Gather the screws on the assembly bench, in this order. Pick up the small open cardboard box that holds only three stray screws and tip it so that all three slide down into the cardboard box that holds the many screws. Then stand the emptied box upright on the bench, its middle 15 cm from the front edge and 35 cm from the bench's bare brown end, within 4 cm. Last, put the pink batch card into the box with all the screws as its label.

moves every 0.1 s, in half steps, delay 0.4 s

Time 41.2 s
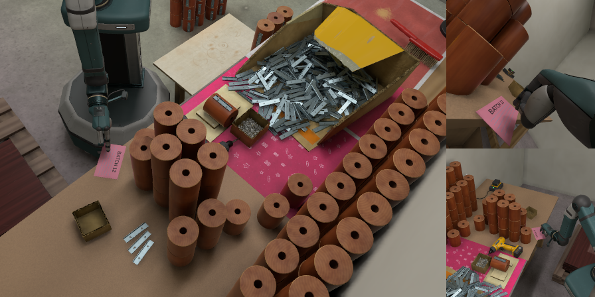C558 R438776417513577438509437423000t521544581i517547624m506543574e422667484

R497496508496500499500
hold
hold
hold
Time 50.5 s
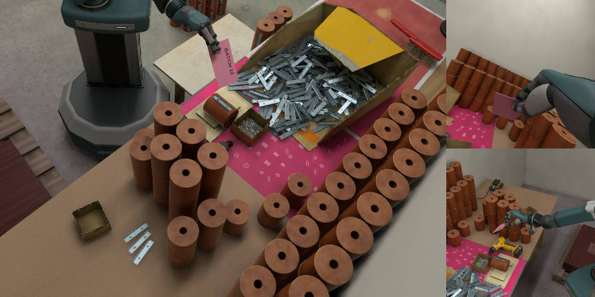C558 R520699456560573468537439430000t515538624i521549625m504554625e421633543

R567592491508496499500
R553600493506498499500
R533600493504498499500
R515594494
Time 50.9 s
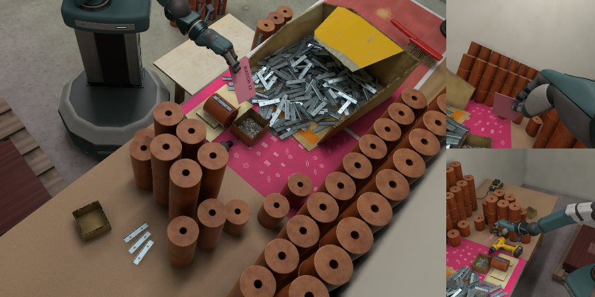C558 R537715454561576478541446427000t515538624i521549625m504554625e437639530

R505576495
R502558498
R500532500
hold
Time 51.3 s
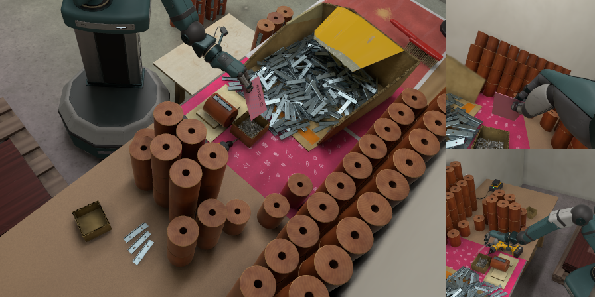C558 R549735453561578483543450425000t515538624i521549625m504554625e452649520

hold
hold
hold
hold
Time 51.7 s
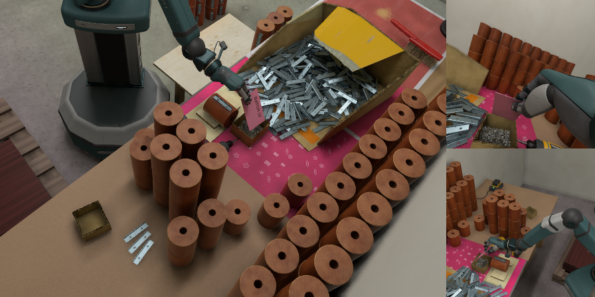C558 R549748452561577483543450425000t515538624i521549625m504554625e458655516

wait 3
R502510498
R504522497498500500500
R504530499
R504534499498498502500
R506534497
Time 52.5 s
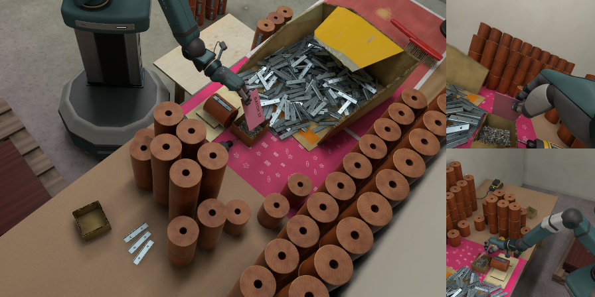C558 R549748452561577483543449425000t515538624i521550625m504554625e458655515

R504536497500500500500
R502532498
R502526498
R502516498
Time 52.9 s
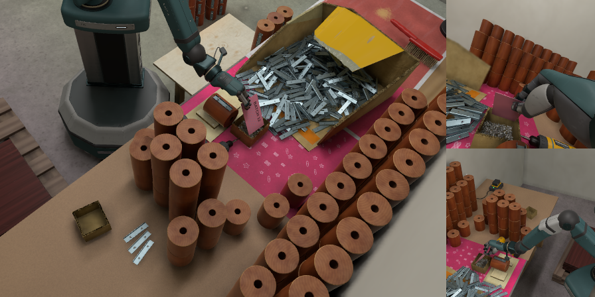C558 R550754452560578482544449426000t515538624i521550625m504554625e461659513

hold
hold
hold
Rt503509497i500496499
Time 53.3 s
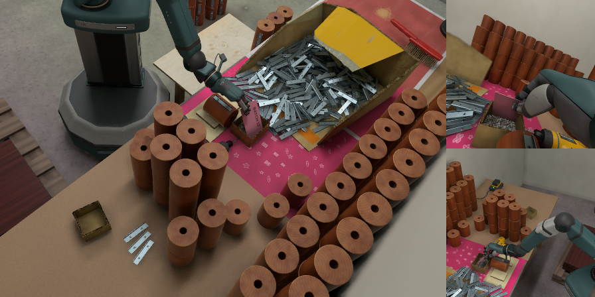C558 R551761451561578482544449426000t515538624i521550625m504554625e464664511

Rt501503499i500499500m500499500
Rt500499500i500501500m500501500
Rt500496500i499502500m500503500
Rt500495500i500504500m500506500
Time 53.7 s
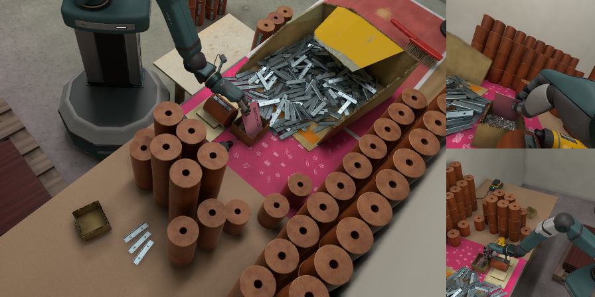C558 R551761451561578482544449426000t515538624i521550625m504554625e464664511

Rt500483500i500524499m500516500
Rt500468499i500539497m500522500
Rt500475500i500532497m500524500
Rt500487500i500517499
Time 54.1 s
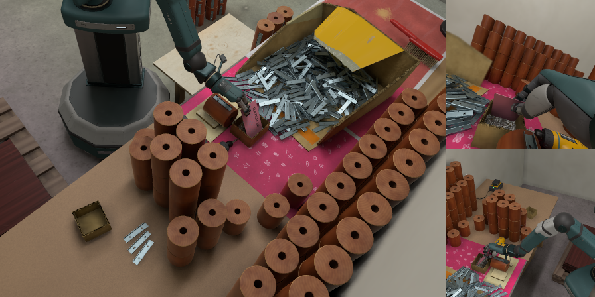C558 R551761451561578482544449426003t515535624i520550625m504556625e464664511

Rt500498500i501503501
Rt500501500
hold
hold
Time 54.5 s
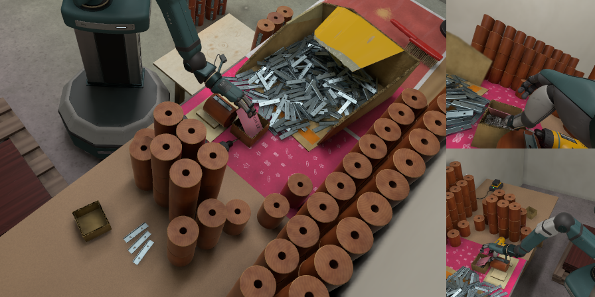C558 R551761451561578482544449426060t515508624i520585624m504580625e464664511

hold
R498498500
R493492505
R487482510
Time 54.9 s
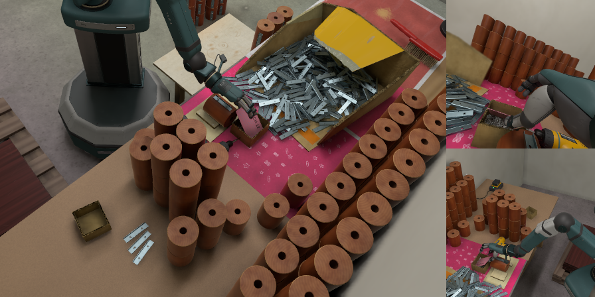C558 R551761451561578482544449426062t515508624i521586625m504585625e464664511

R482472515
R476466517
R472448520
R471430522
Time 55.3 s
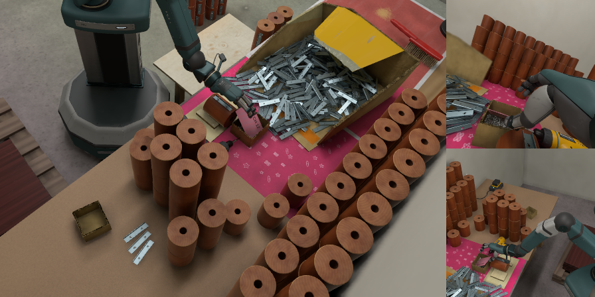C558 R550760452560578482544449426062t515508624i521586625m504585625e463663511

R471422522
R472422520
R478434515
R484450512
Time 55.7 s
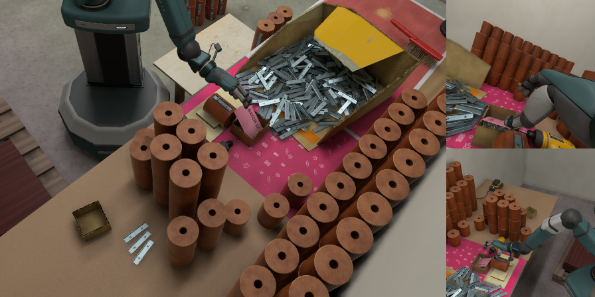C558 R545750456561577482544449426062t515508624i521586625m504585625e458656515

R493474505
R498492502
hold
R500500500
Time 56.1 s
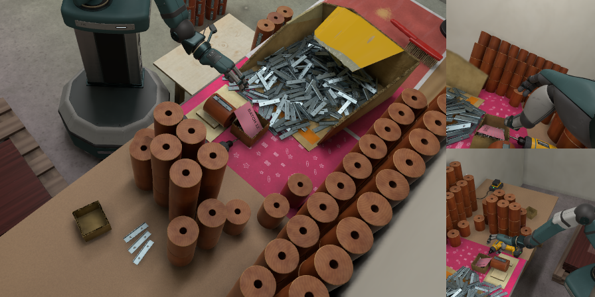C558 R539735459561577482544449426062t515508624i521586625m504585625e448645523

hold
hold
hold
hold
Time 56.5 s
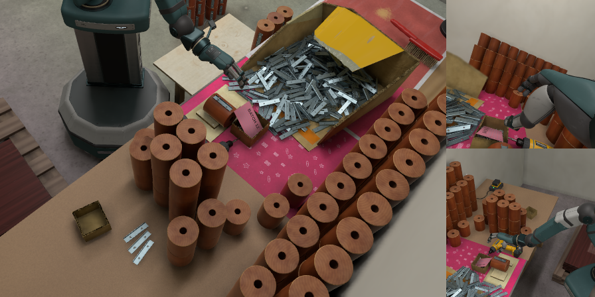C558 R539733460560578482544449426062t515508624i521586625m504585625e445643525

hold
hold
hold
hold
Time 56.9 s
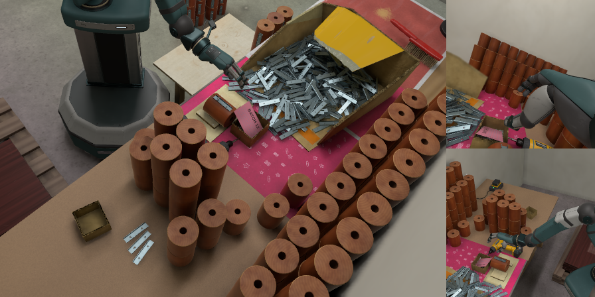C558 R539733460560578482544449426062t515508624i521586625m504585625e445643525

hold
hold
hold
hold
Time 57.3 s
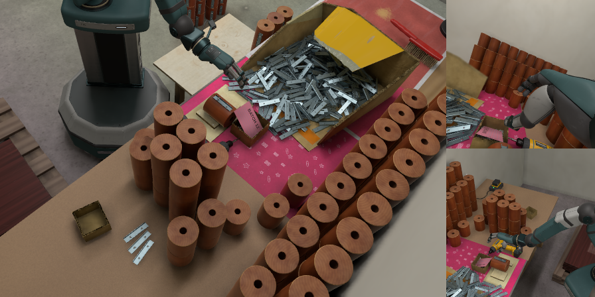C558 R539733460560578482544449426062t515508624i521586625m504585625e445643525

done
